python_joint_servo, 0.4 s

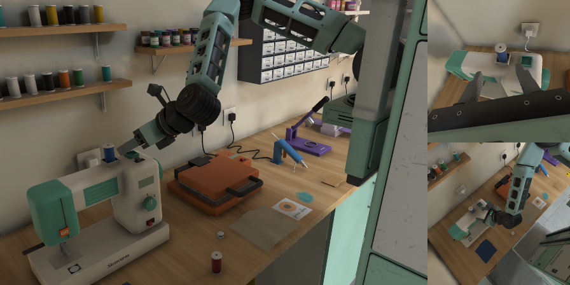R joints -18 63 53 117 42 -73 131, 624 323 333, 78 32 -55, 38 -92 0, 61. Torso joints 890. Camera -58 716 653, 65 -65 -38, -71 -71 0
arm.servo_j([-0.310, 1.103, 0.918, 2.038, 0.740, -1.277, 2.288])
arm.gripper.move(0.061)
torso.move(0.890)

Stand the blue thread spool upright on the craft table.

arm.servo_j([-0.298, 1.167, 0.875, 1.877, 0.706, -1.166, 2.214])
arm.gripper.move(0.046)
